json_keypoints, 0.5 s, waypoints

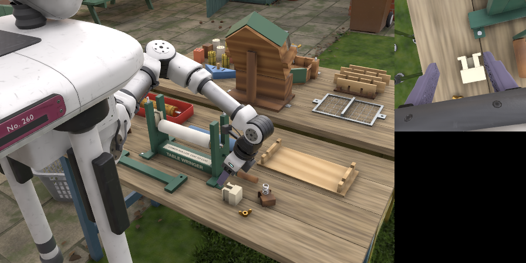R 577 -155 890, 1 46 -89, 100 -4 -1, 64. Base. Camera -217 -623 1636, 69 49 -53, 55 -83 -6
{"arm": {"points": [575.4, -210.4, 996.2, 534.7, -153.5, 889.9, 619.1, -156.9, 889.3]}, "base": [0.0, 0.0, 0.000]}

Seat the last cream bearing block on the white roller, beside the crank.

{"arm": {"points": [585.1, -271.9, 959.9, 546.1, -210.2, 855.7, 630.4, -214.4, 855.9]}, "base": [0.0, 0.1, 0.000]}
